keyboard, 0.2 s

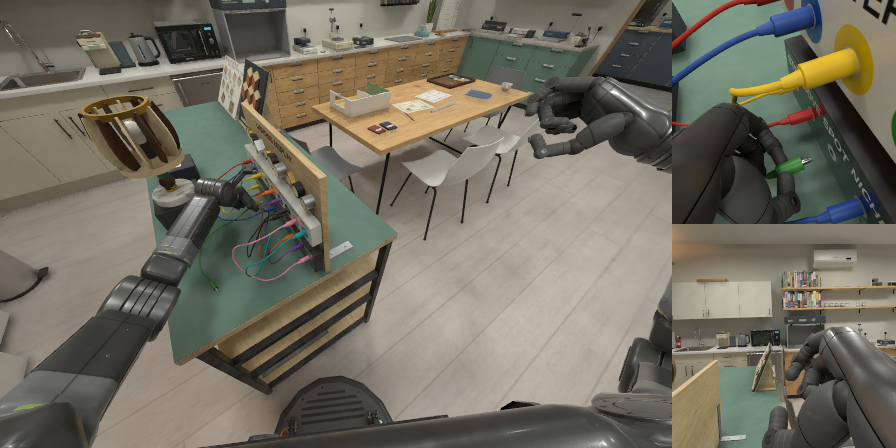R 289 153 343, -82 48 31, -7 -62 78, 16, tips 17 25 107, 17 68 108, 7 43 74, -10 40 66, -21 39 60. L -285 550 593, 42 89 18, 55 -9 -83, 0, tips 18 -35 106, 18 -57 108, 7 -45 63, -10 -43 56, -22 -42 51. Base. Head -6 47. Camera 605, 0 73 68, 100 0 0

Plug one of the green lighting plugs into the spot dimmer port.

L> d5 f3 w4 x1
